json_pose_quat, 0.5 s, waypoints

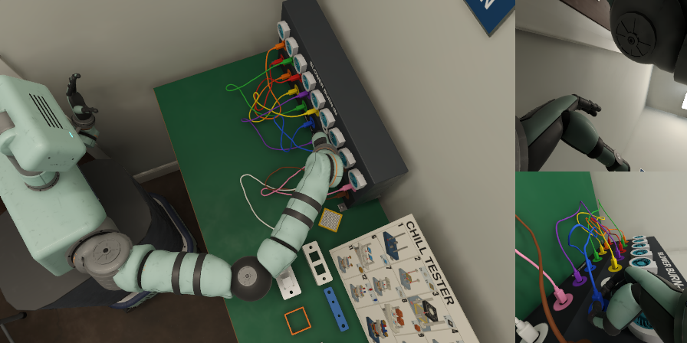R 715 -279 933, 51 -16 -85, 30 95 0, 3, tips 15 28 91, 15 48 93, 6 38 53. L 251 229 983, 52 -50 69, -8 -84 -54, 81, tips 13 10 103, 18 -89 104, 3 -90 105. Base. Camera 333 -470 1875, 18 25 -95, 81 -59 0
{"right": {"position": [0.715, -0.279, 0.933], "rotation": [0.274, 0.148, 0.949, -0.043], "gripper": 0.003, "thumb": [0.015, 0.028, 0.091], "index": [0.015, 0.048, 0.093], "middle": [0.006, 0.038, 0.053]}, "left": {"position": [0.251, 0.229, 0.983], "rotation": [0.039, -0.270, 0.284, -0.919], "gripper": 0.081, "thumb": [0.013, 0.010, 0.103], "index": [0.018, -0.089, 0.104], "middle": [0.003, -0.090, 0.105]}, "base": [0.000, 0.000, 0.000]}

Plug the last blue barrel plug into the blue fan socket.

{"right": {"position": [0.726, -0.285, 0.932], "rotation": [0.274, 0.149, 0.949, -0.045], "gripper": 0.000, "thumb": [0.018, 0.051, 0.075], "index": [0.021, 0.025, 0.074]}, "left": {"position": [0.252, 0.229, 0.983], "rotation": [0.039, -0.271, 0.284, -0.919]}}
